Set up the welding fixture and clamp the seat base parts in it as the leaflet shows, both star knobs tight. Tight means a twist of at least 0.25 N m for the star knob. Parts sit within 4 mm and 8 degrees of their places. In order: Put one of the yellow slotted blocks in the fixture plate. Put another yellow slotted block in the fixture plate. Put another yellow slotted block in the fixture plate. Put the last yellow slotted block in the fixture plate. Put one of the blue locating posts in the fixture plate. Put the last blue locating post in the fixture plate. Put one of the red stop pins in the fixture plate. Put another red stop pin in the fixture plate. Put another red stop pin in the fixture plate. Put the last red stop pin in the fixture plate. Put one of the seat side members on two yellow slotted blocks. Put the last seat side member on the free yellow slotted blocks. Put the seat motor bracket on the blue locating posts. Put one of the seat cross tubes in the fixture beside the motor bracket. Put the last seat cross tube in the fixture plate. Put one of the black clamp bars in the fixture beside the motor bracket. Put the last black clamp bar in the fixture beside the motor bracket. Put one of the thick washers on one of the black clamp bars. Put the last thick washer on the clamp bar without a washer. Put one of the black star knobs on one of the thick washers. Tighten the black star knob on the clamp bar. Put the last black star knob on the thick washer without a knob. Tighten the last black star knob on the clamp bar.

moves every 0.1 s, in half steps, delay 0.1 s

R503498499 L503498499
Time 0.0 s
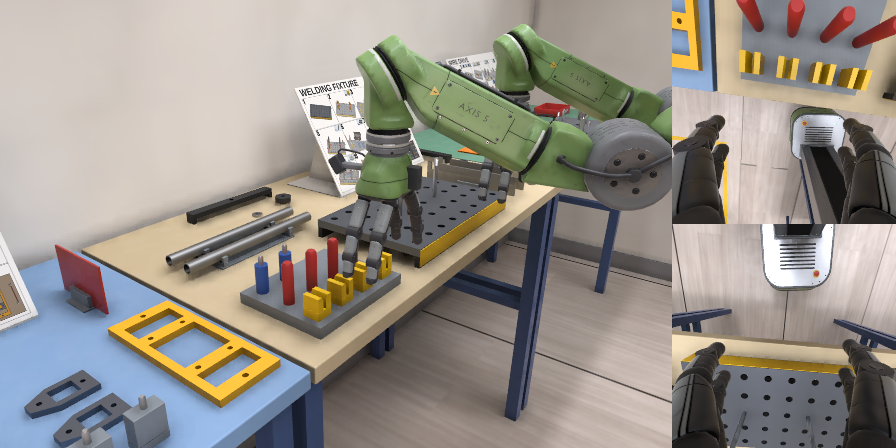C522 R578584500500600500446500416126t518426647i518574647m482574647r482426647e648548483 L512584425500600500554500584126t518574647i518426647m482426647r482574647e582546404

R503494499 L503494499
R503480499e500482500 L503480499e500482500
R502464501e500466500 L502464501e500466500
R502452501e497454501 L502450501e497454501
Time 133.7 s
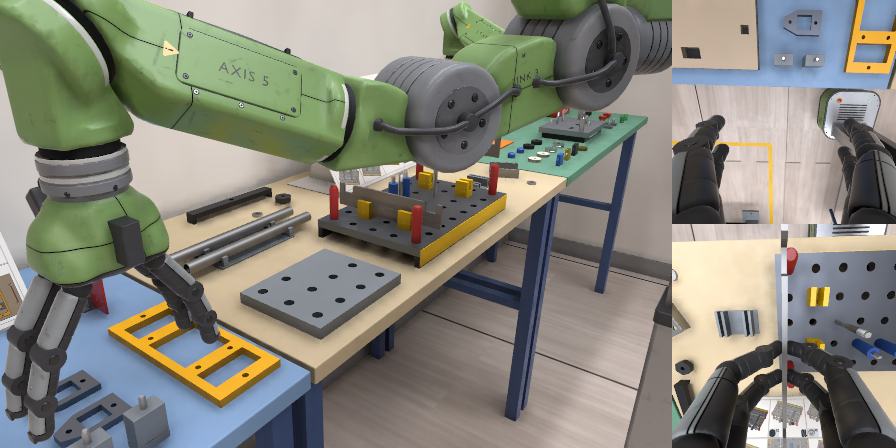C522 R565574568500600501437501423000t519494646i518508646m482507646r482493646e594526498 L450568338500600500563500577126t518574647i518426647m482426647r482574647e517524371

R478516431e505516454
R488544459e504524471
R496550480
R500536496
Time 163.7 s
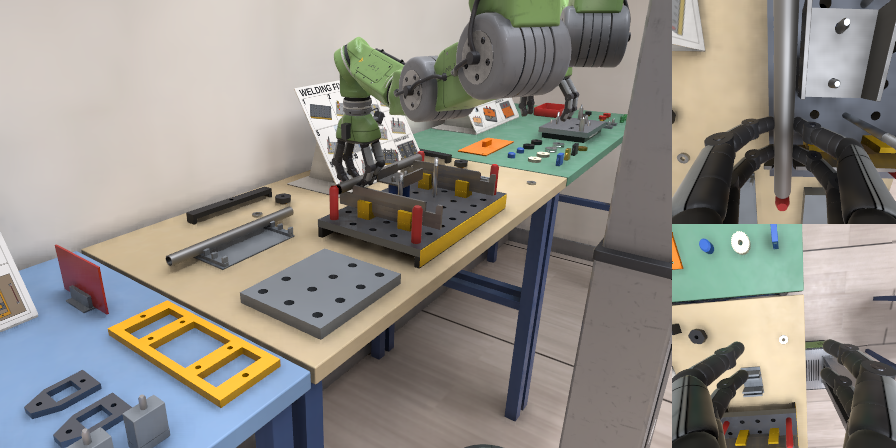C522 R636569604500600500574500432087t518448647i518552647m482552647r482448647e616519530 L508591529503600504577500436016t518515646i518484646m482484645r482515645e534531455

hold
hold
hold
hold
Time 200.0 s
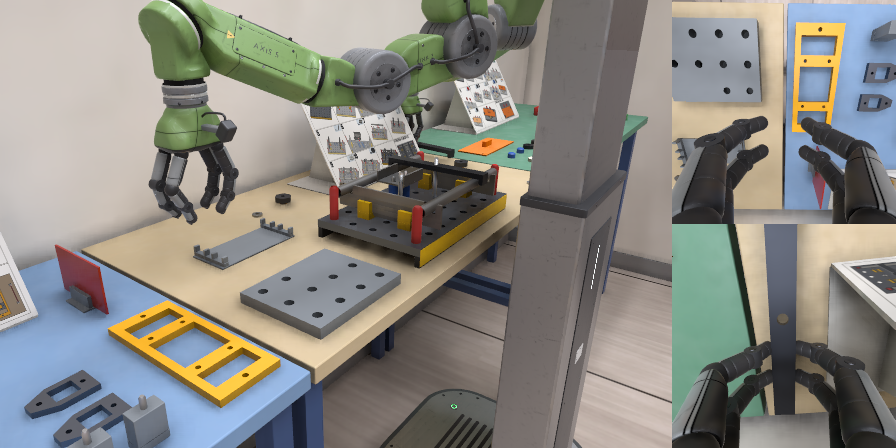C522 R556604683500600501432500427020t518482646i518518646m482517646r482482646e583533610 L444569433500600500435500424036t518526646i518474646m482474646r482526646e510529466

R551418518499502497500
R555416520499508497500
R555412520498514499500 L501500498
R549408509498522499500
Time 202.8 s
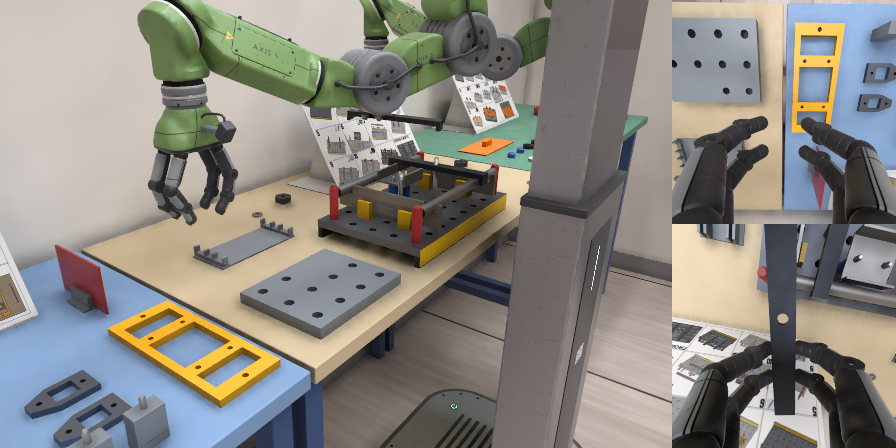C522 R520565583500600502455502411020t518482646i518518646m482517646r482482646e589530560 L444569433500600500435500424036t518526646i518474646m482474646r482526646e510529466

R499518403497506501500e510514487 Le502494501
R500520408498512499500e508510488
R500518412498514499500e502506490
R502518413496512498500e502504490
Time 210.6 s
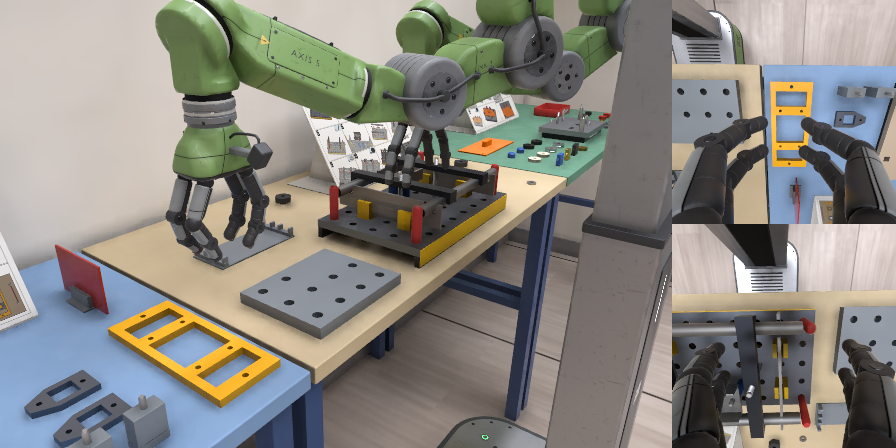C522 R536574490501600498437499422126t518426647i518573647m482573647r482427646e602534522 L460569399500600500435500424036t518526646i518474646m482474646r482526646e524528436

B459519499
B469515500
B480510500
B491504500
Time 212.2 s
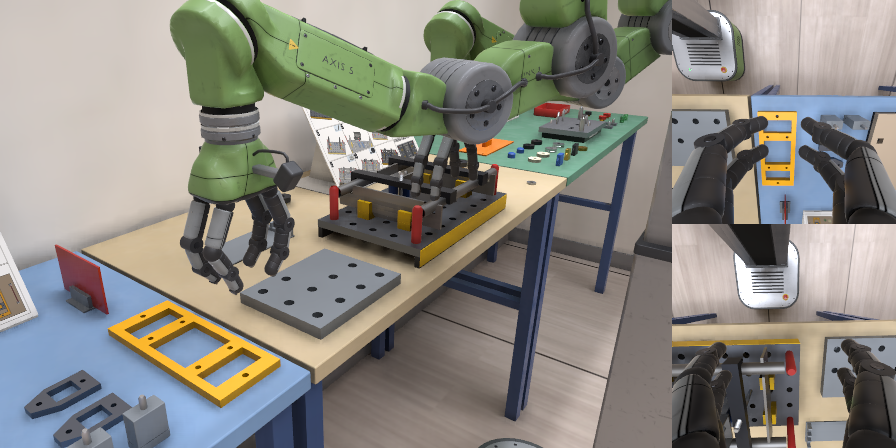C522 R544574477501600497437499422125t518430647i518570647m482570647r482430647e613534502 L467569383500600500435500424036t518526646i518474646m482474646r482526646e534528416

R513506589500500500500t500509500i500489500m500490500r500511500
R514508601t500507500i500489500m500490500r500511500
R513506602t500505500i500489500m500490500r500512500
R515506603t500505500i500489500m500490500r500511500
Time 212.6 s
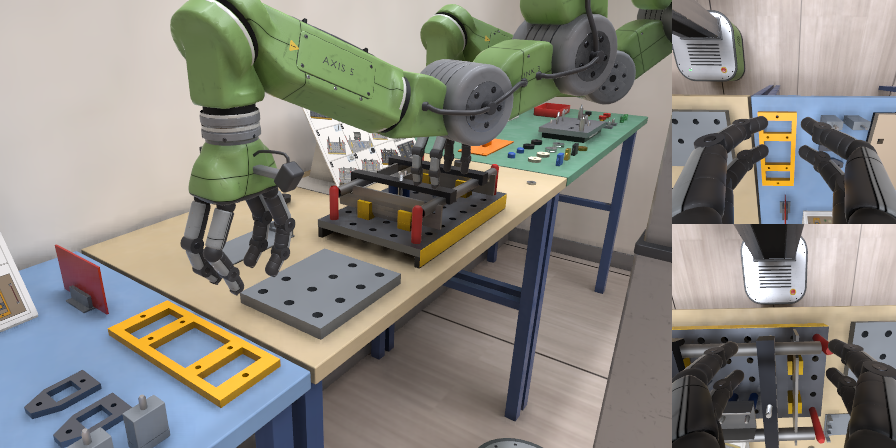C522 R546576497501600496437498422098t518442647i518556647m482557647r482445647e619533506 L468569383500600500435500424036t518526646i518474646m482474646r482526646e534529416

R515506603t500506500i500489499m500490500r500511497
R515506603t500508500i500489495m500489497r500512492
R515506603t500508500i500489490m500489493r500512487 L503498499
R515506603t500509498i500488485m500488487r500512487
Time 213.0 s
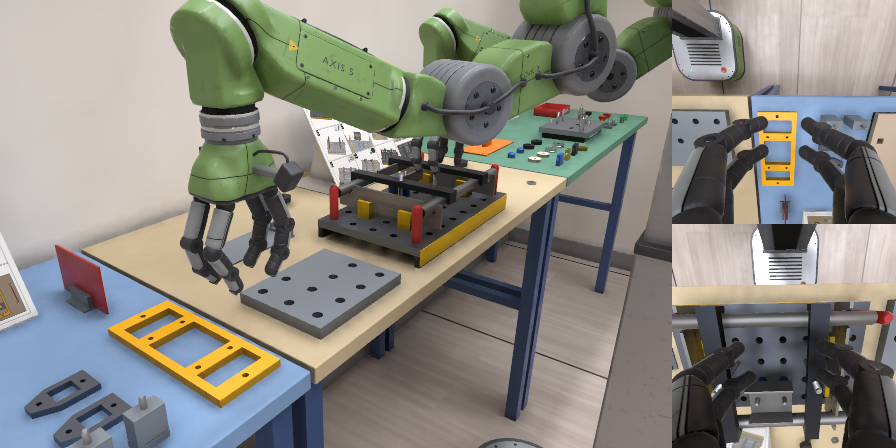C522 R548577519501600496437498422076t518450647i518541644m482543646r482461642e621532507 L468569383500600500435500424036t518526646i518474646m482474646r482526646e534529416

R517504604t500509494i500489488m500489486r500511491
R517506604t500509491i500490493m500490490r500504496
R517508604t500509489i500497498m500495496r500502499
R522508602t500511489i500496500r500503500
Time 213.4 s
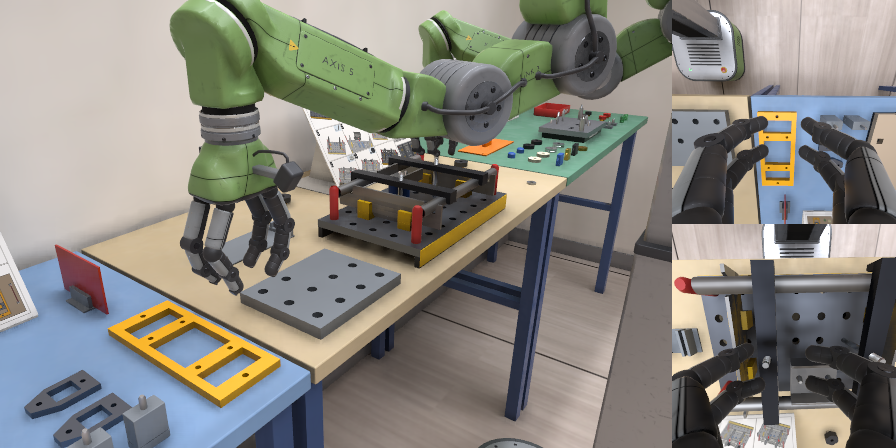C522 R551579539501600496437498422053t518460642i518529631m482530632r482472631e619532510 L468569383500600500435500424036t518526646i518474646m482474646r482526646e534529415

R529510601t500510493i500498500m500497500
R540516597t500508496
R547518591t500498503i500493497m500492497r500507497
R556522584t500493503i500499500m500499500r500501500
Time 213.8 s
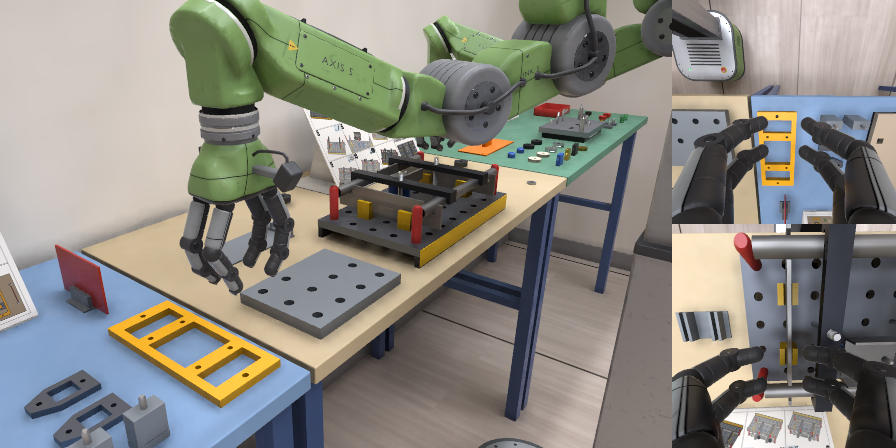C522 R558582564501600496437498422037t518473631i518526631m482526631r482474631e615532515 L467569383500600500435500424036t518526646i518474646m482474646r482526646e534529415

R565526580504500500500t500500499i500501500r500499500
R574530570t500509495i500497499m500497499r500503499
R580532562t500516492i500487494m500487494r500513494
R585534551t500502499i500502500m500501500r500499500
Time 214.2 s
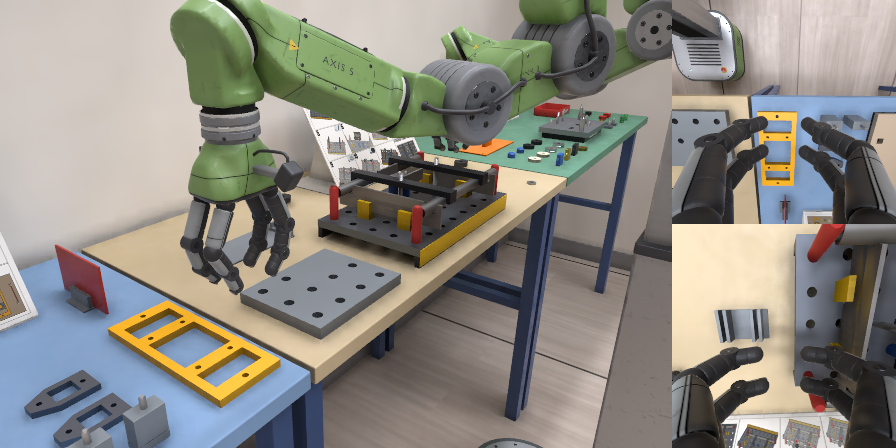C522 R572588580501600497437498422032t518475630i518523629m482523630r482477629e616533519 L468569383500600500435500424036t518526646i518474646m482474646r482526646e534529415

R588536544504500502500
R591536536t500494503i500509504r500491504
R594536531
R594538529
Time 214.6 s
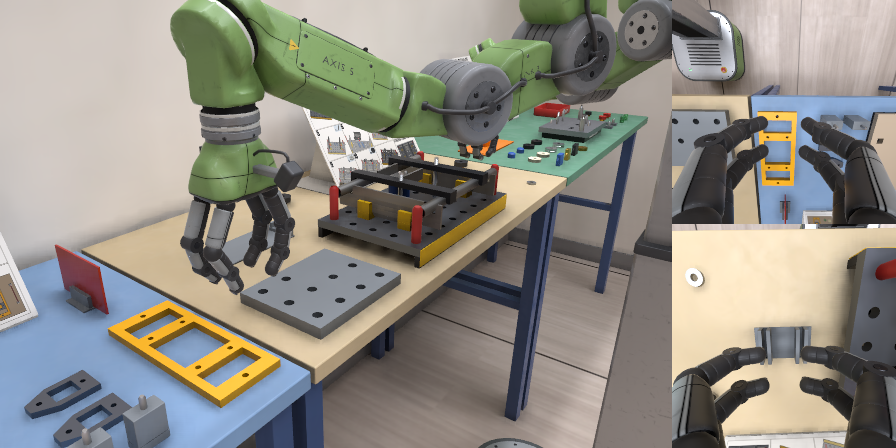C522 R589595589500600498437498422033t518475630i518524630m482524630r482476630e620536520 L468569383500600500435500424036t518526646i518474646m482474646r482526646e534529415

R594538529503500499500
R593538528
R591538527
R582536523503500499500
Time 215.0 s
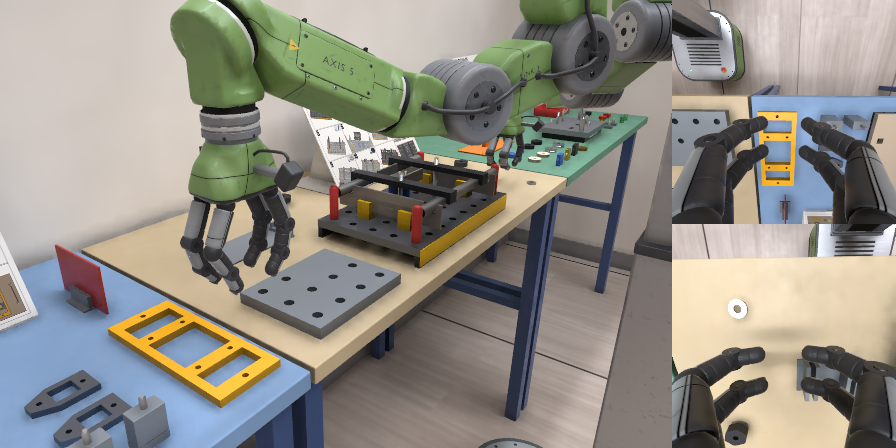C522 R611605596499600498437498422035t518474631i518525631m482525630r482475631e623539520 L468569383500600500435500424036t518526646i518474646m482474646r482526646e534529415

R571530518
R553522513
R537516510
R520512505
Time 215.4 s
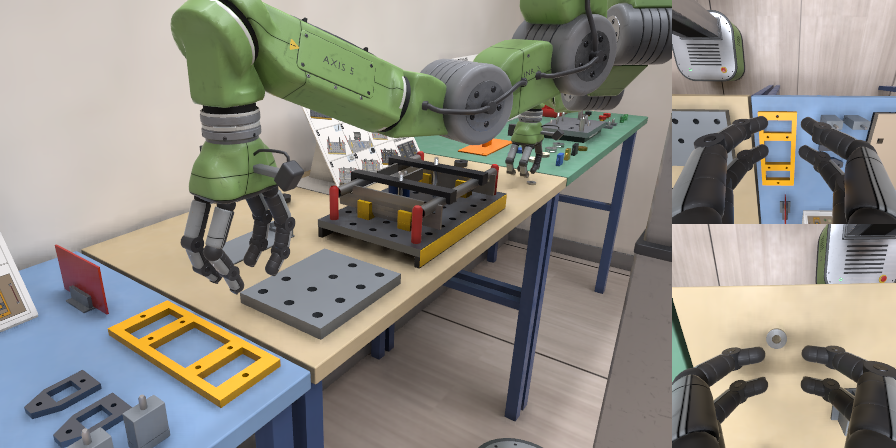C522 R625611600499600499437499422035t518474631i518525631m482525630r482475631e625541524 L468569383500600500435500424036t518526646i518474646m482474646r482526646e534529415

R506508501
hold
hold
R503500499
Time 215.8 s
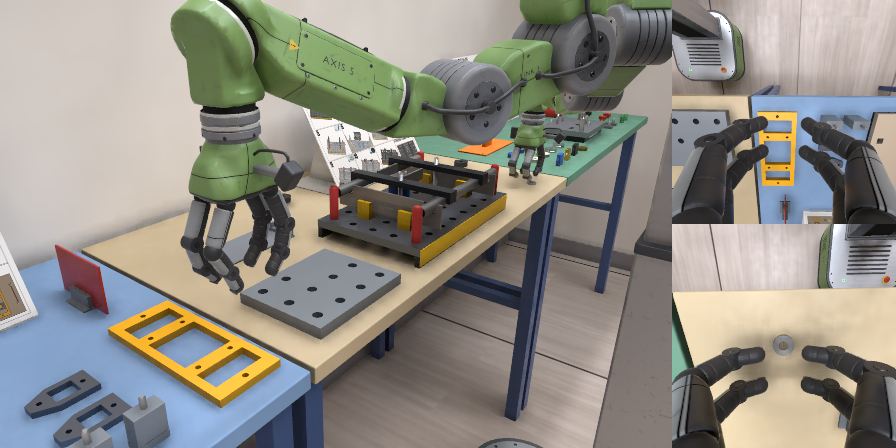C522 R626612600500600499437499422035t518474631i518525631m482525630r482475631e626541524 L468569383500600500435500424036t518526646i518474646m482474646r482526646e534529415

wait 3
R500508500
R500518500
R503522499502502501500
R503520499
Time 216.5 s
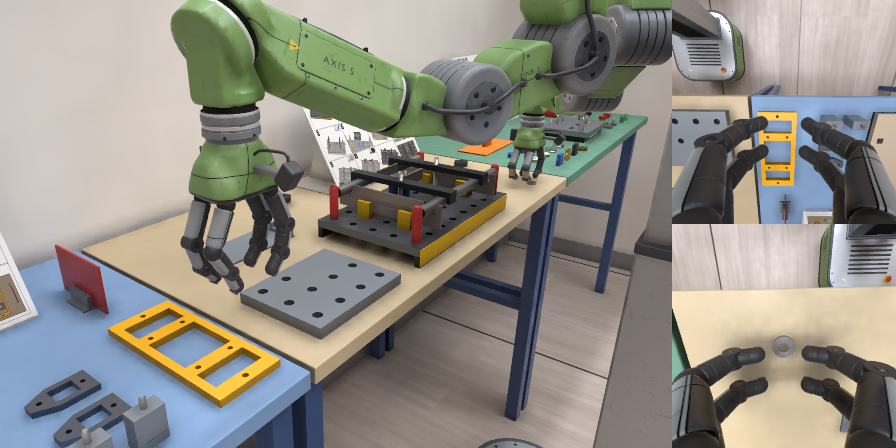C522 R626614600500600500437500422035t518474631i518525631m482525630r482475631e626542524 L468569383500600500435500424036t518526646i518474646m482474646r482526646e534529416

R501510498500500500500
hold
hold
Rt500505500i500497500m500498500r500503500
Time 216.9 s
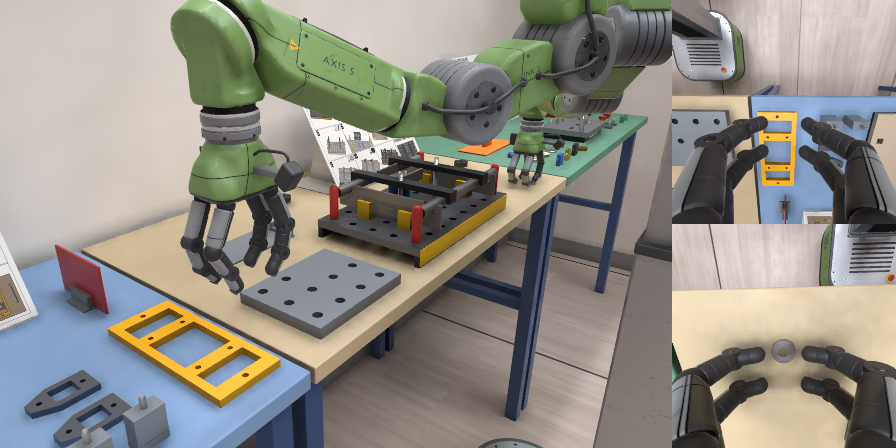C522 R626617600500600500436500423035t518474630i518525630m482525630r482475630e626542524 L468569383500600500435500424036t518526646i518474646m482474646r482526646e534529416

Rt500507500i500492500m500492500r500508500
Ri500490500m500490500r500510500
Ri500495500m500495500r500505500
Ri500496500m500496500r500504500
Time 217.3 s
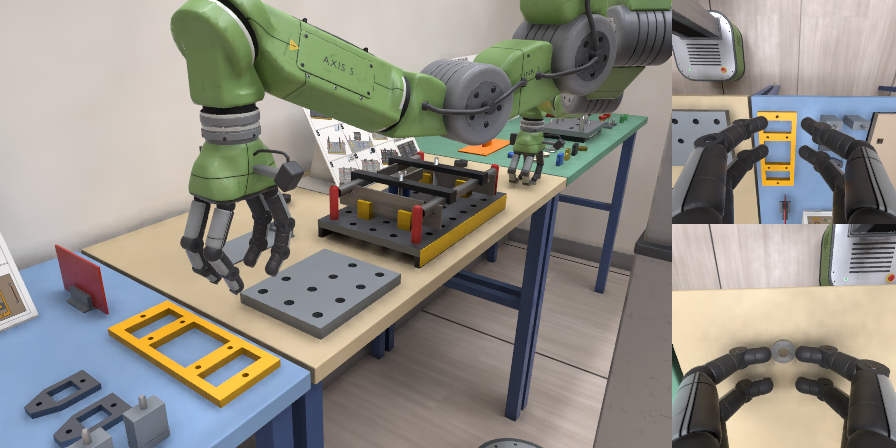C522 R626617600500600500436500423021t518481630i518518630m482518630r482482630e626543524 L468569383500600500435500424036t518526646i518474646m482474646r482526646e534529416

Rt500498499i500499499m500499499r500501499
Rt500499499i500497498m500497498r500503498
hold
Rt500503499i500496499m500496499r500504499
Rt500503500i500496500
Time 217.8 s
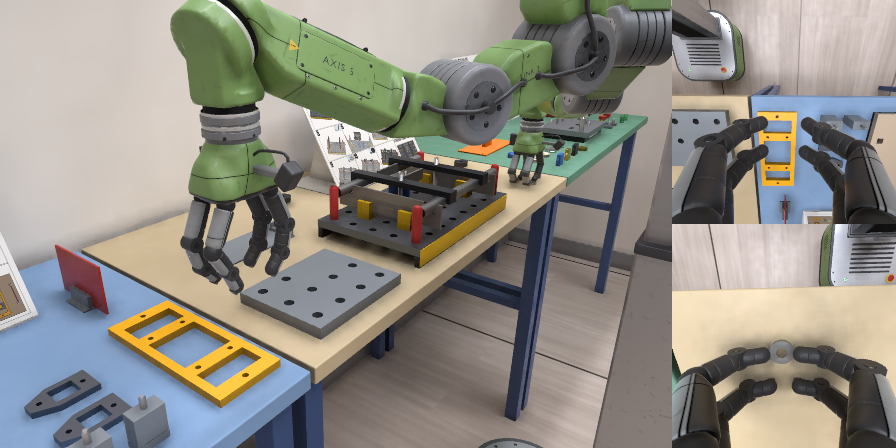C522 R626617600500600500436500423021t518480629i518517629m482515629r482485629e626543524 L468569383500600500435500424036t518526646i518474646m482474646r482526646e534529415

hold
Rt500503500i500496499m500498500r500502500
R503494499
R502484501
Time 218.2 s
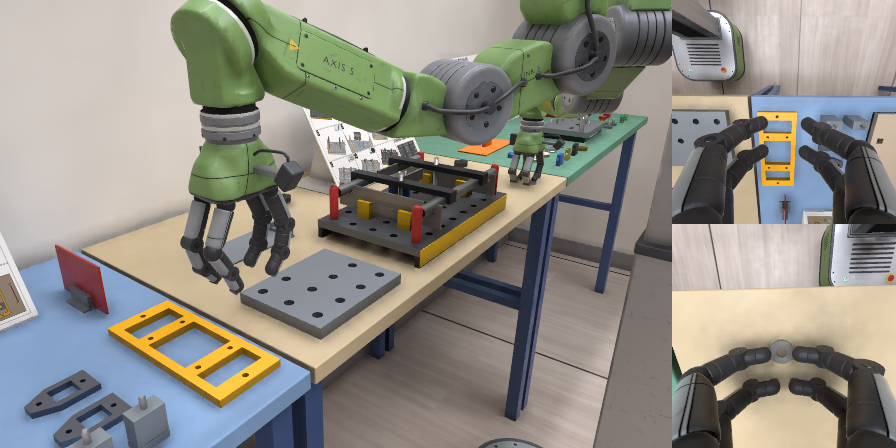C522 R626617600500600500437500423019t518481630i518516630m482512628r482488628e626543524 L468569383500600500435500424036t518526646i518474646m482474646r482526646e534529416

R497470501t500504499i500494499m500498500r500502500
R487458501
R459452504
R429454508
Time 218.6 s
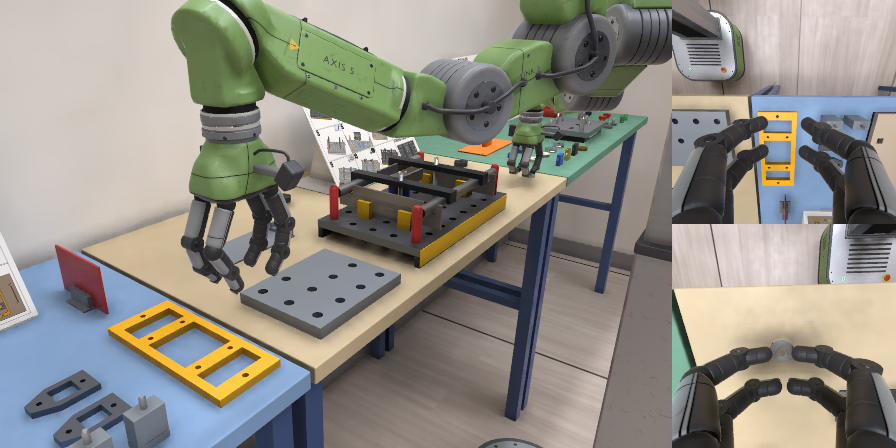C522 R623610601500600500436500423018t518481631i518515631m482510628r482490628e626541524 L468569383500600500435500424036t518526646i518474646m482474646r482526646e534529416

R410462510t500503499i500495498m500501501r500499501
R402470513t500502499i500496498m500502501r500498501
R399474510
R399472505i500497498m500502501r500498501
